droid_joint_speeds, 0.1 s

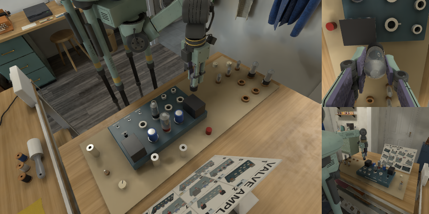R joints -55 116 70 110 59 98 -140, 632 -54 208, 1 1 -100, -98 21 -1, 28. Torso joints 618. Base. Camera 925 -459 655, -50 38 -77, 71 70 -12

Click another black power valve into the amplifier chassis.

[0.50, -0.06, -0.04, 0.28, -0.04, -0.10, -0.86, 0.85, -0.006, 0.000, 0.000, 0.00]
